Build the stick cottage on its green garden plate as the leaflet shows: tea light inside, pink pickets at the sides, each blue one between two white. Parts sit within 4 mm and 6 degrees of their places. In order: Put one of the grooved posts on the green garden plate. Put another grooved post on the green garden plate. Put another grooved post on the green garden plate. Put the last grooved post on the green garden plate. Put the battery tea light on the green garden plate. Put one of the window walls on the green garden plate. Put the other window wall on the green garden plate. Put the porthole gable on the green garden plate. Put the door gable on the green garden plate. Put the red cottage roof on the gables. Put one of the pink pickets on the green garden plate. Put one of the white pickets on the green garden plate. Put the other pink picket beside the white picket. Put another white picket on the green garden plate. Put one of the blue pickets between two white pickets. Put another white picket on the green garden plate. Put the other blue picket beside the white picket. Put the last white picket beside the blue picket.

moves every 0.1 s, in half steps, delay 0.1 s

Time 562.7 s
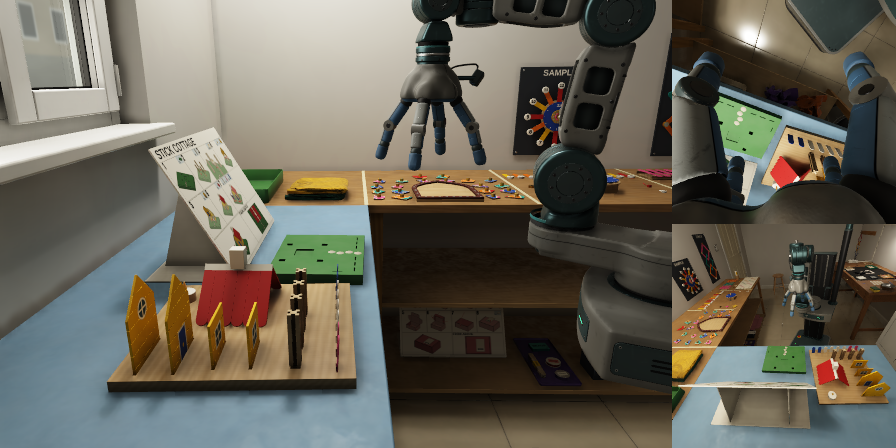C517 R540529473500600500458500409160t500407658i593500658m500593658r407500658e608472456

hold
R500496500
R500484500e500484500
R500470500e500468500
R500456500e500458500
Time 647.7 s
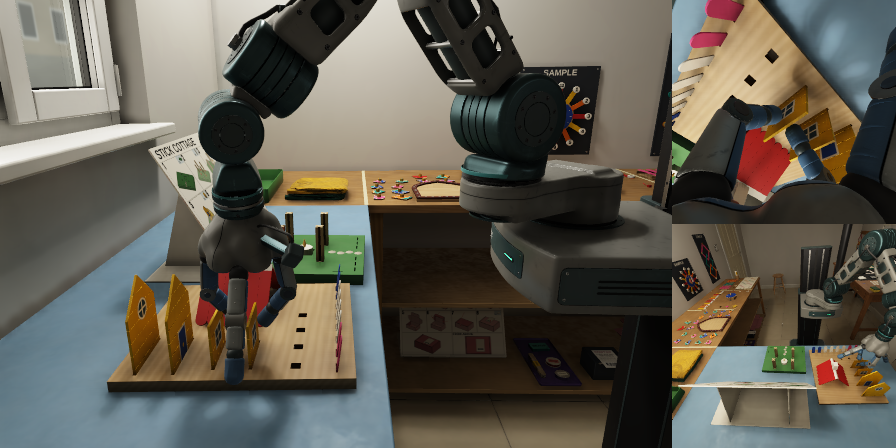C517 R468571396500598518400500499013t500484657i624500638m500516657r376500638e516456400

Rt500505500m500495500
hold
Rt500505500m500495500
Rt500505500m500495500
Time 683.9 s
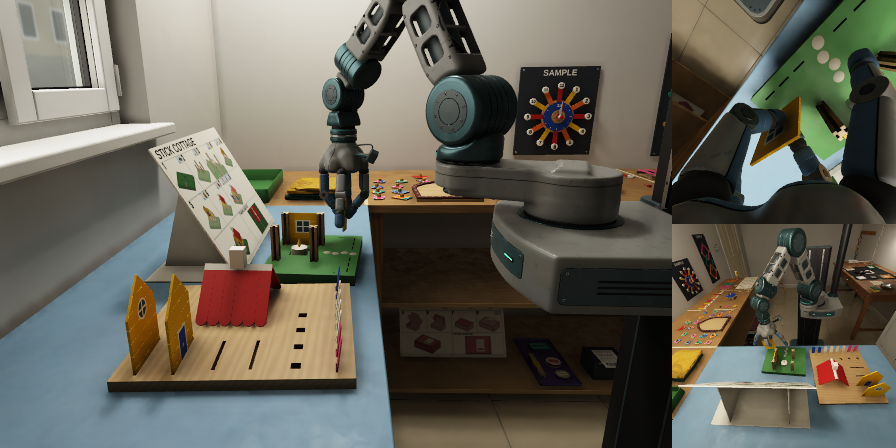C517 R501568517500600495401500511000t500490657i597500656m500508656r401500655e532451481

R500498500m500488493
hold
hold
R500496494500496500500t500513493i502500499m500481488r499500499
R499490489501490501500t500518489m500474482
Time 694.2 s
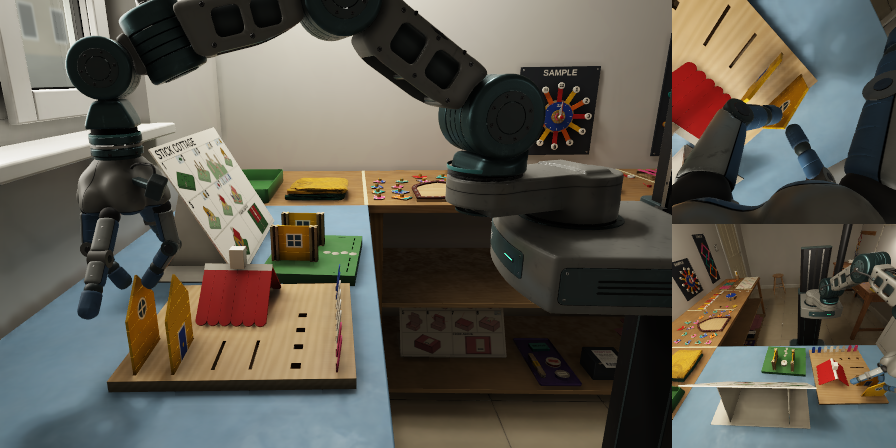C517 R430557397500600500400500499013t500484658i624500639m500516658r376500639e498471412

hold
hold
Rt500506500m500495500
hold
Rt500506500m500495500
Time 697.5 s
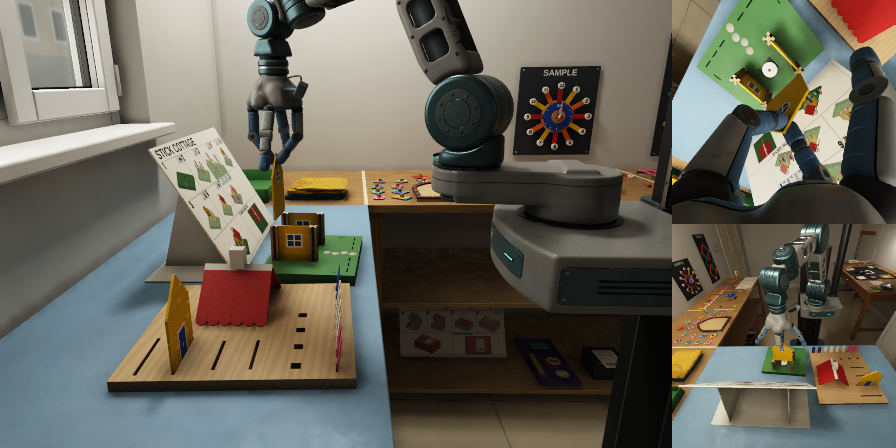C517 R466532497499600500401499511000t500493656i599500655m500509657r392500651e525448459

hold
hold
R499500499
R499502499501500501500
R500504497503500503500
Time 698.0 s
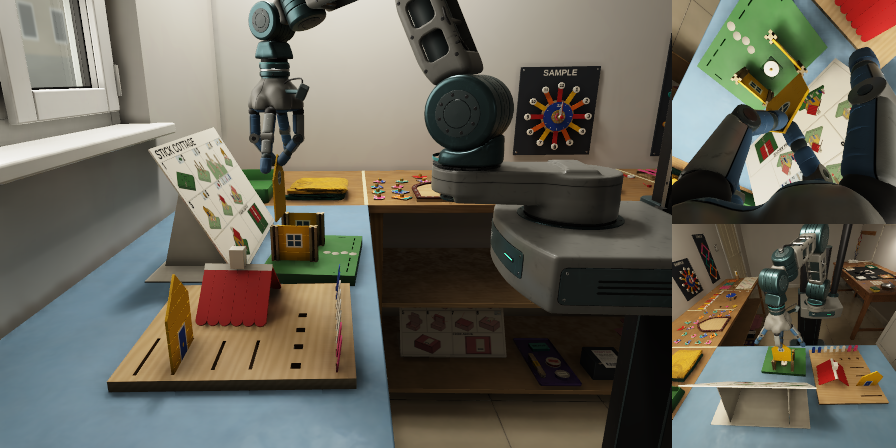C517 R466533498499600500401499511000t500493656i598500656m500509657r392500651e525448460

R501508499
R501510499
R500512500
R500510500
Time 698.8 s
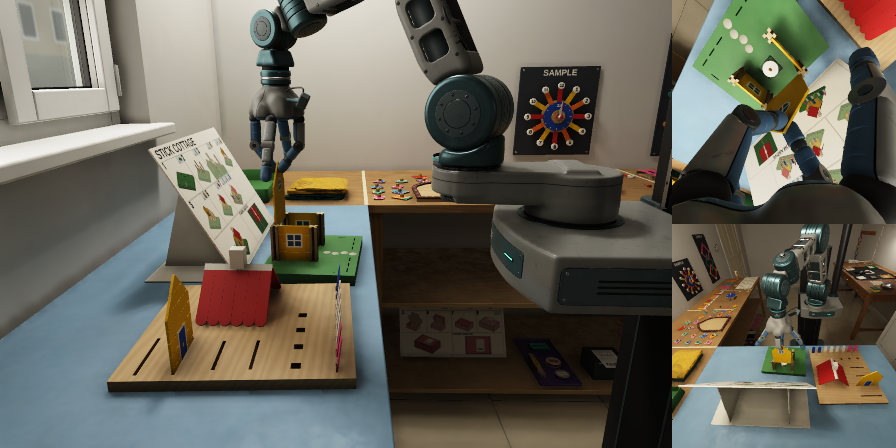C517 R466537497498600501401497511000t500493656i598500656m500509657r392500651e525448459

hold
R500506500i498500500
R500514500
R500526500
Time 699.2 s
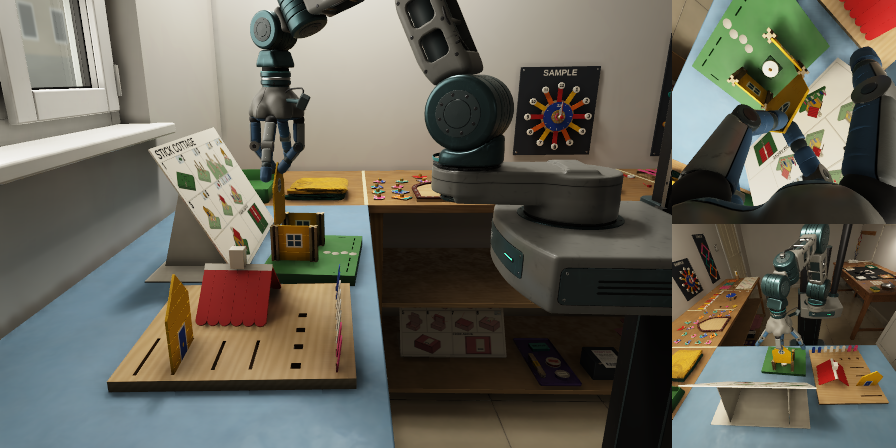C517 R466538497498600501401497511000t500493656i599500655m500509657r392500651e525448459

R500536500
R500542500
R500544500
R500540500
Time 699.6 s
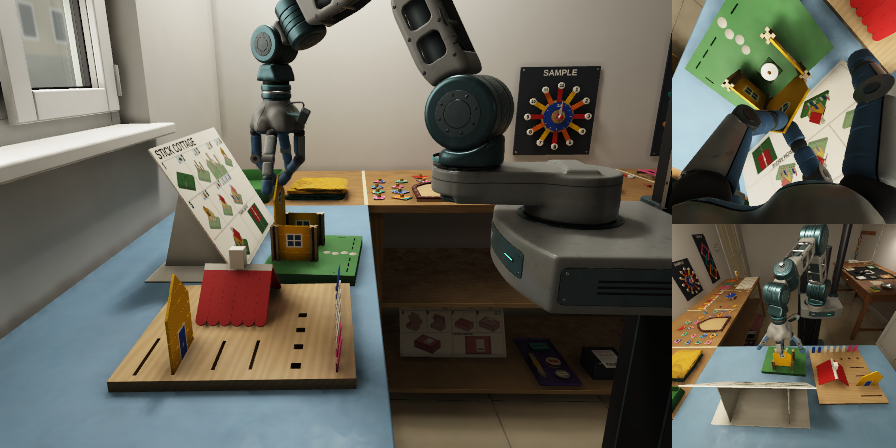C517 R466545497498600501401498511000t500493656i597500656m500509657r392500651e523450461

R500536500
R500524500
R500514500t500513493m500478485
R501506499t500504498m500492496
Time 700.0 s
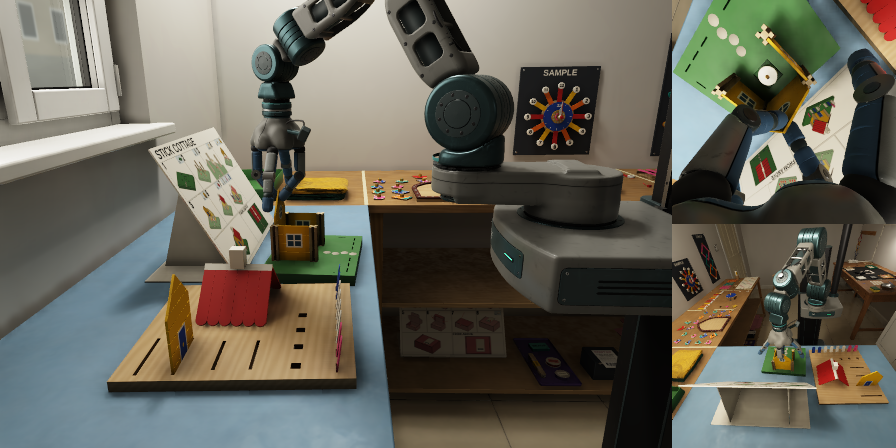C517 R466553497498600501401497511000t500493656i597500656m500509657r392500651e520452462

R500502500t500499500m500501500
Rt500497500m500503500
Rt500496499m500505499
hold
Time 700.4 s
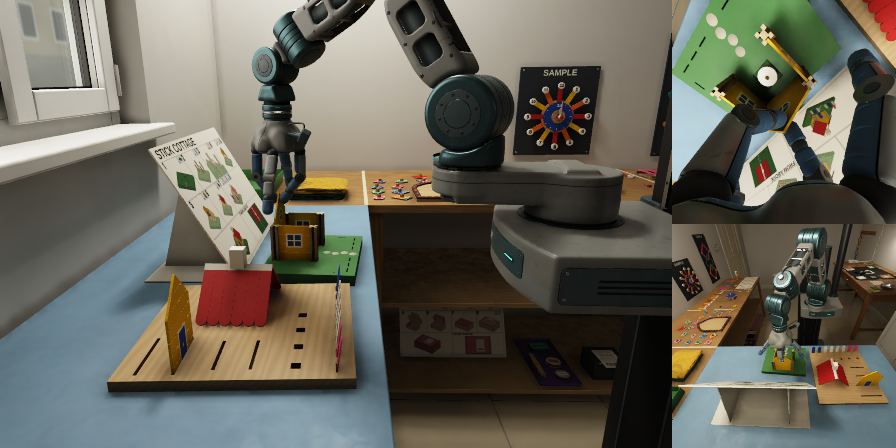C517 R466553497498600501401497511001t500491657i597500656m500511657r392500651e520452462

Rt500497500i508500496m500503500r496500497
Rt500497501i514500493r493500495
R500498500i519500489
R501486501t500498501r494500495
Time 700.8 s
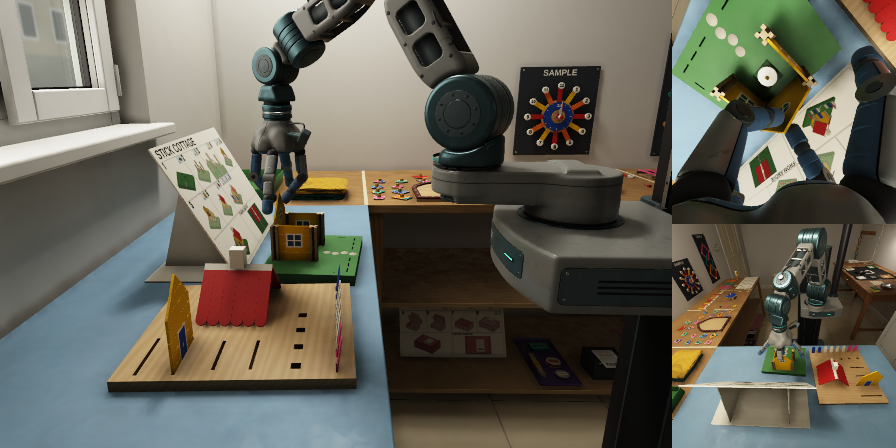C517 R466553497498600501401497511009t500487657i603500653m500515657r389500649e520452462

R500474500i512500491r494500495
R498462487i510500492r493500494
R492456469500498500500t500498500m500502500r493500494
R488468444i505500496
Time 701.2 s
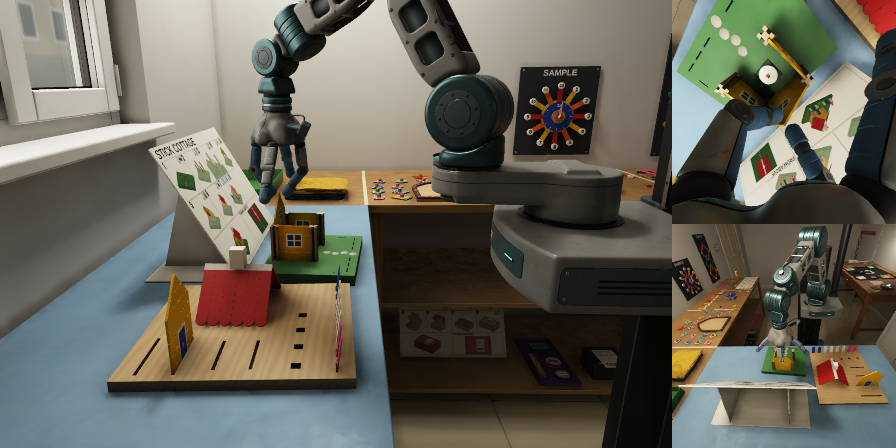C517 R466548497497600501401497511011t500485657i619500642m500515657r381500643e522450461

R483484426499498499500t500499500r497500497
R480498411499496499500
R479504404r499500499
R477506399501496499500
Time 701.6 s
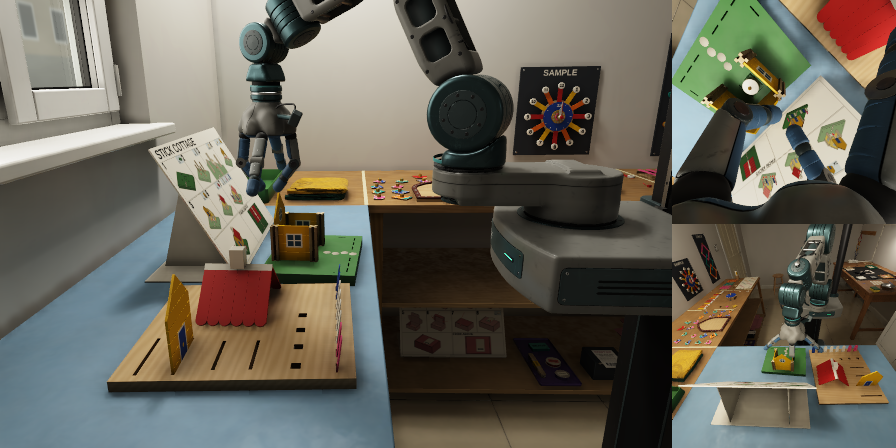C517 R462544482498600501400498509014t500483657i624500638m500517657r377500639e523448452

R477506399
R478506398499496499500
R478506398e490506448
R478506401499496499500
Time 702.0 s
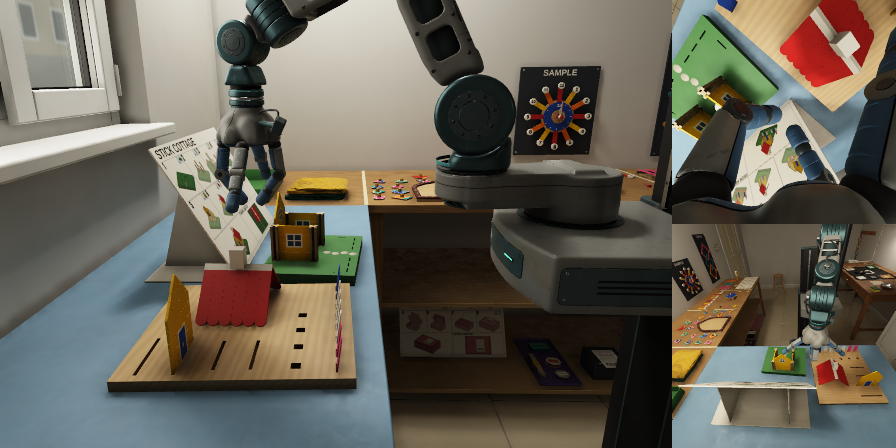C517 R457545460499600501400498507014t500483658i624500638m500517657r376500638e521448442

R477504399500496500500
R477504399500496500500
R477504399
R477506399499496499500
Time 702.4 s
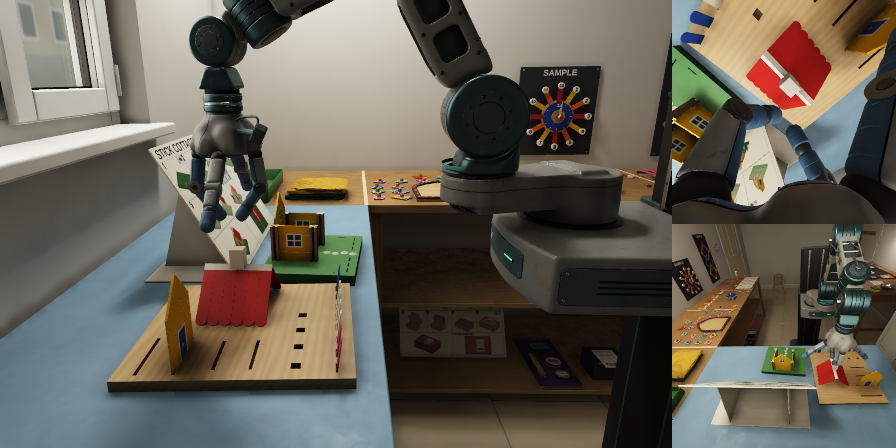C517 R453546441499600501400499505014t500483658i624500638m500517657r376500638e518450431

R478506401
R477506402499496501500
R477506399499496501500
R479506406500496500500
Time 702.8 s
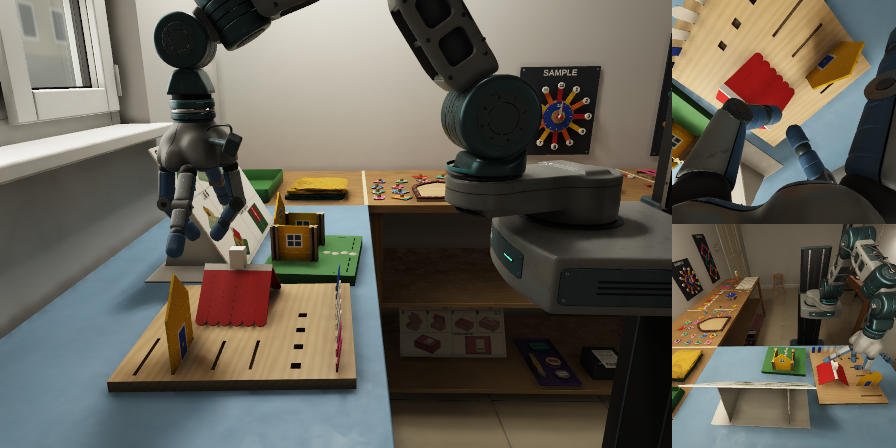C517 R447548417500600501400500502014t500483658i624500638m500517657r376500638e513454421

R481508416500496500500
R488506438
R493504462
R498502485
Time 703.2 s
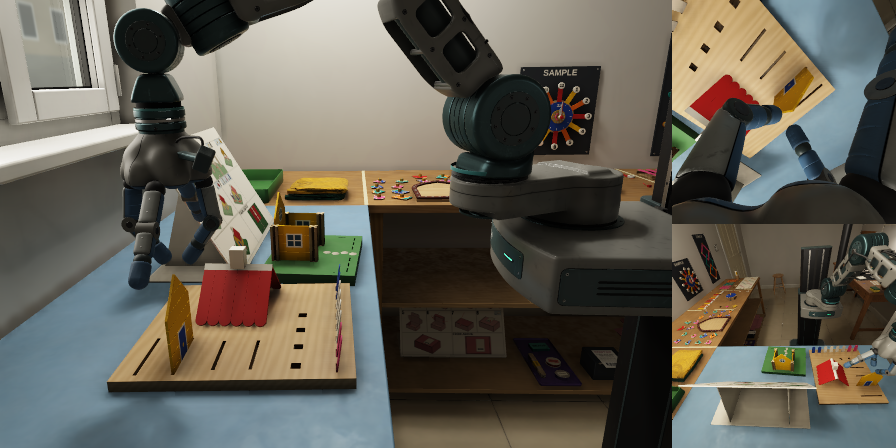C517 R443549400500600501400500500014t500483658i624500638m500517657r376500638e509458412

hold
R500500500
hold
R500502500
R499508501
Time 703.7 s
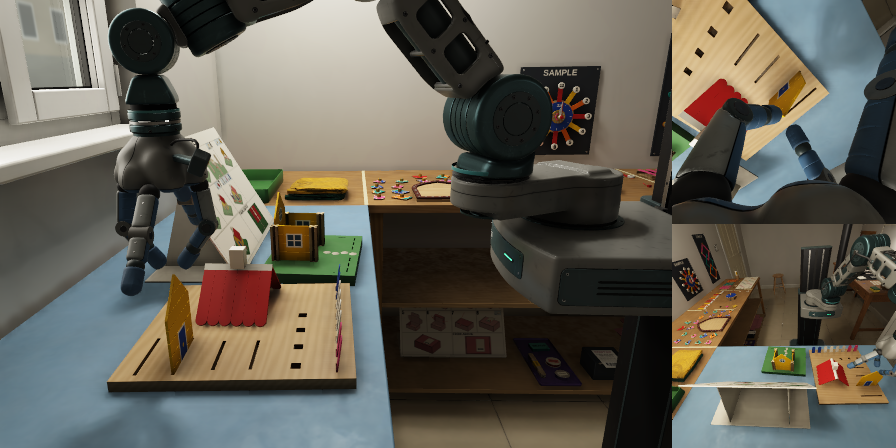C517 R443549397500600501400500500014t500483658i624500638m500517657r376500638e509459411

R499514501
R500526500499500499500
R500534500
R499530501
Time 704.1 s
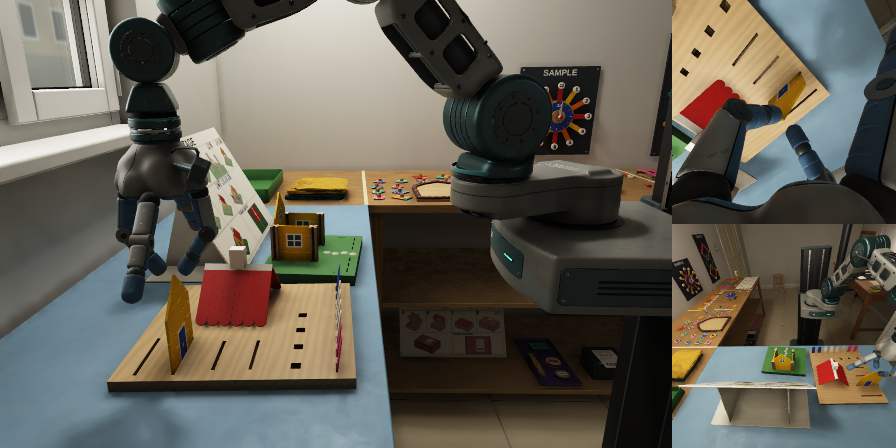C517 R443553397500600500400500499014t500483658i624500638m500517657r376500638e508460411

R500520500
hold
R500502500
hold
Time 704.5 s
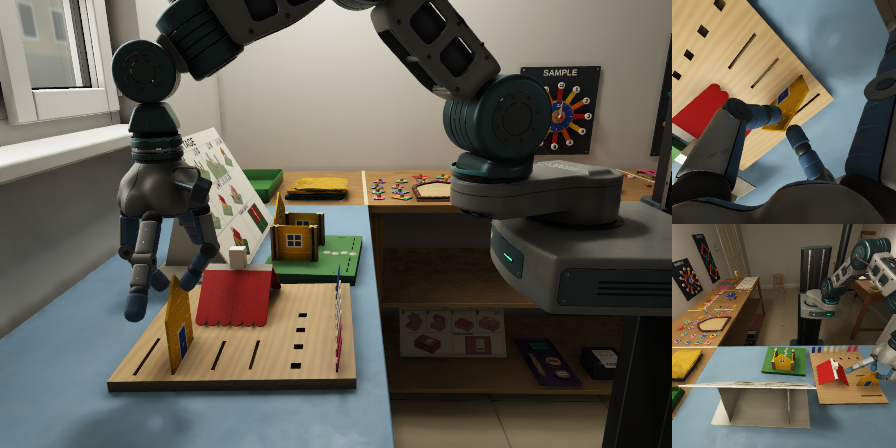C517 R443557397500600500400500500014t500483658i624500638m500517657r376500638e506462411

Rt500505500m500496500
hold
Rt500505500
Rt500505500m500496501
Rt500505500m500496501
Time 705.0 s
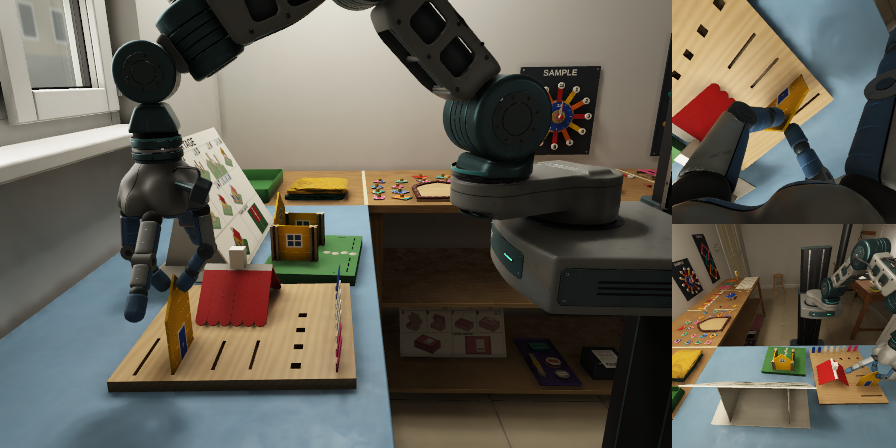C517 R443557397500600500400500500007t500488658i624500638m500514657r376500638e506462411

Rt500505500m500495500
Rt500501499m500498499
Rt500508495i498500502m500487492r503500503
Rt500514490i495500504m500477484r507500506
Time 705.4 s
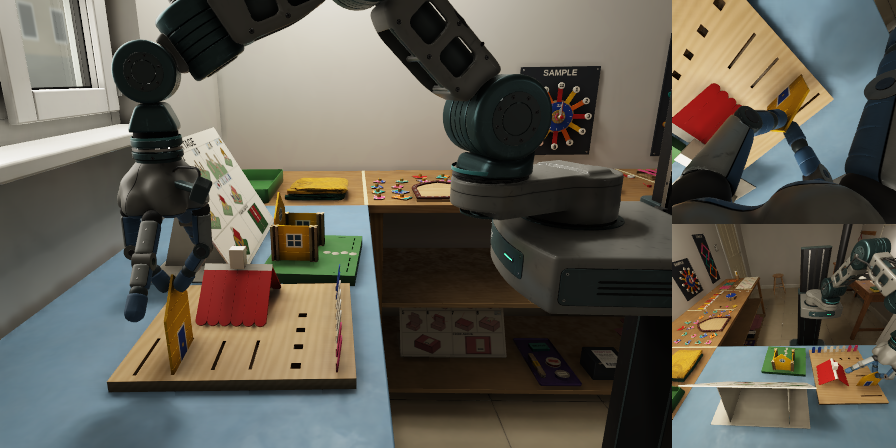C517 R443557397500600500400500500001t500492658i624500638m500511659r376500638e506461411

Rt500519487i493500506m500471479
R500492500i493500506m500472480r507500505
R499478499t500518489i493500505m500473481r507500505
R507458507i493500505r507500505
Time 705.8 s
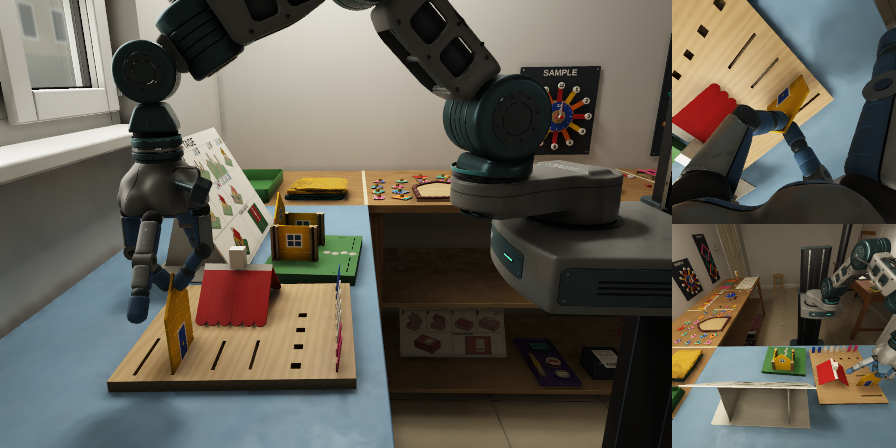C517 R443557397500600500400500500000t500493656i619500642m500509657r382500643e506461411

R521438521i493500505r507500505
R538430542i493500505r507500505
R555434559500502500500i493500505r507500504
R564442570i493500504r507500504
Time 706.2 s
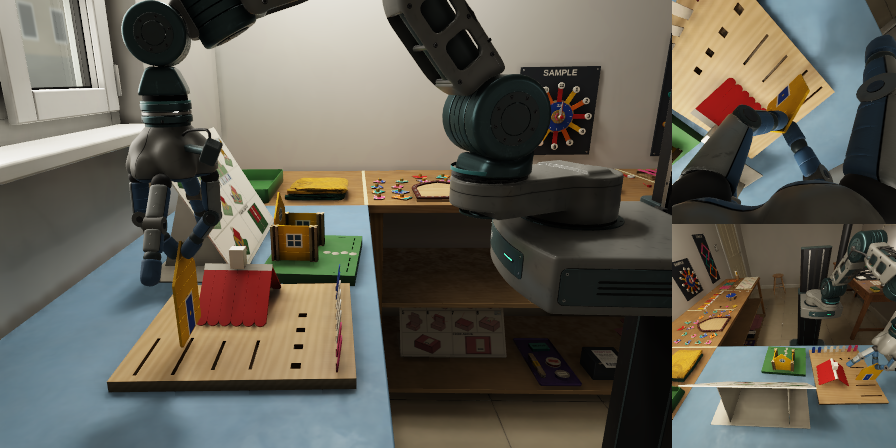C517 R447545401500600500400500500000t500493656i610500649m500509657r391500649e513455414

R568448574500504497500i496500502r507500504
R564456578500504497500r508500504
R559466587501504499500i497500502e564474527
R554474593i496500502
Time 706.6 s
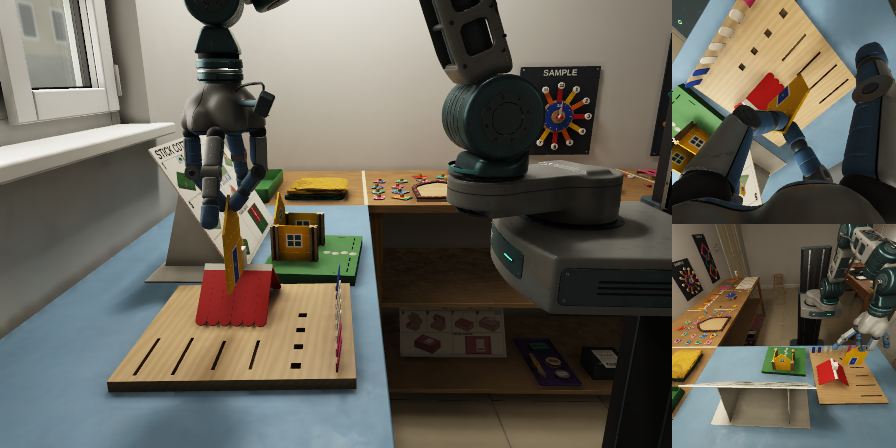C517 R461534416499600500400499502000t500493656i604500653m500509657r399500654e529446422

R550484598500502500500
R545492604500504500500
R542494604501504499500
R537496603501504499500i498500501
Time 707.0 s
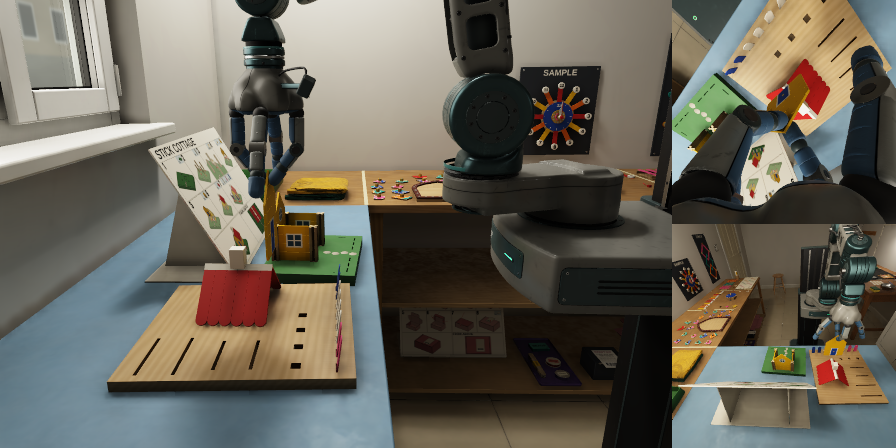C517 R471530434499600499400499504000t500493656i600500655m500509657r402500656e541442428

R533496604
R531496607500504500500
R526496609
R522498608503504500500
